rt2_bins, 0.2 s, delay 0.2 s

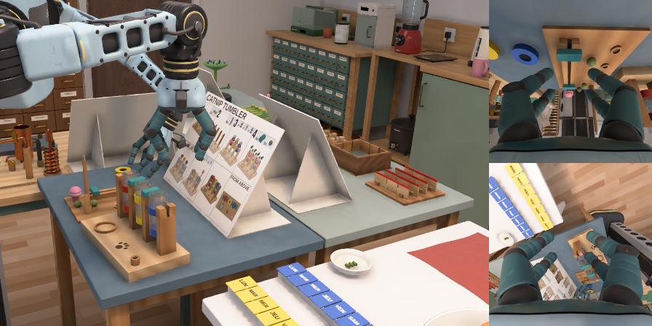R 404 -339 331, 0 1 -100, -100 4 0, 45, tips 18 -31 131, 19 30 131, -19 31 131, -19 -30 131. L 314 218 82, -52 -21 -83, 37 -93 0, 48, tips 19 32 131, 19 -32 131, -19 -32 131, -19 32 131. Base. Camera 361 -1252 661, 16 92 -36, 99 -16 4

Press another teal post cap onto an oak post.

0 128 128 128 128 128 128 151 128 128 128 128 128 128 128 128 128 128 128 128 128 127 128 128 128 128 147 128 128 128 128 128 128 128 128 128 128 128 128 128 128 128
